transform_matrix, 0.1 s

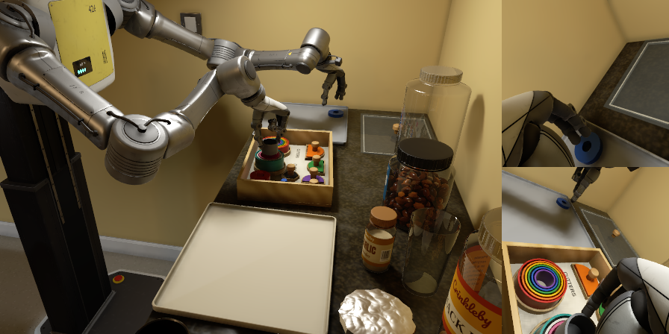R 598 69 95, 0 0 -100, 71 71 0, 26, tips 14 20 134, 16 77 135, 7 47 70, -11 45 62. L 748 453 94, -1 -1 -100, -49 -87 1, 70, tips 12 -8 134, 26 -94 135, 7 -94 135, -11 -43 71. Base. Camera 783 -948 573, -20 85 -48, 97 22 -1
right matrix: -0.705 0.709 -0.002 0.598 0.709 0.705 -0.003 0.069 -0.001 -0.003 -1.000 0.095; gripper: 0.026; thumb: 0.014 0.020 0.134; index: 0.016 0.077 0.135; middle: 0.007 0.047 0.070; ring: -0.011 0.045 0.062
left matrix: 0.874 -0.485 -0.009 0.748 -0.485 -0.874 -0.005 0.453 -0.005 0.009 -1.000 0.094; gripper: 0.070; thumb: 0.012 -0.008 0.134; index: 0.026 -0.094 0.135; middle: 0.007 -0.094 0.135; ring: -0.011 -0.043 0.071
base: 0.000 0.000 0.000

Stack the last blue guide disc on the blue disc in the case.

right matrix: -0.705 0.709 -0.002 0.598 0.709 0.705 -0.002 0.069 0.000 -0.002 -1.000 0.096; gripper: 0.011; thumb: 0.013 0.027 0.133; index: 0.016 0.070 0.134; ring: -0.011 0.044 0.063
left matrix: 0.906 -0.423 -0.001 0.757 -0.423 -0.906 -0.005 0.502 0.001 0.005 -1.000 0.087; thumb: 0.012 -0.009 0.134
